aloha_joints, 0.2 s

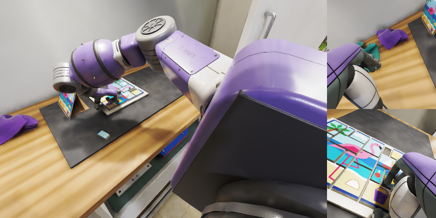R joints -46 139 60 77 71 -94 147, 602 -377 27, 18 -8 -98, -27 -96 3, 31, tips 16 15 107, 16 78 107, 7 44 74, -10 40 66. L joints 120 14 -63 113 56 -116 81, 484 -31 206, 0 0 -100, -100 0 0, 96, tips 15 12 123, 21 -106 124, 4 -106 125, -13 -107 122. Torso joints 314. Base. Head -61 40. Camera 158 -74 404, 38 -67 -64, -87 -49 0
[2.103, 0.247, -1.100, 1.970, 0.985, -2.018, 1.420, 1.00, 0.015, 0.012, 0.123, 0.021, -0.106, 0.124, 0.004, -0.106, 0.125, -0.013, -0.107, 0.122, -0.805, 2.431, 1.044, 1.349, 1.241, -1.632, 2.557, 0.32, 0.016, 0.015, 0.107, 0.016, 0.078, 0.107, 0.007, 0.044, 0.074, -0.010, 0.040, 0.066, 0.314, 0.000, 0.000, 0.000, -1.059, 0.698]

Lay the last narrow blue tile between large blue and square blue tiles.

[2.103, 0.247, -1.100, 1.971, 0.985, -2.018, 1.420, 1.00, 0.015, 0.012, 0.123, 0.021, -0.106, 0.124, 0.004, -0.106, 0.125, -0.013, -0.107, 0.122, -0.790, 2.422, 1.043, 1.371, 1.238, -1.636, 2.549, 0.32, 0.016, 0.015, 0.107, 0.016, 0.078, 0.108, 0.007, 0.044, 0.075, -0.010, 0.040, 0.065, 0.314, 0.000, 0.000, 0.000, -1.058, 0.698]
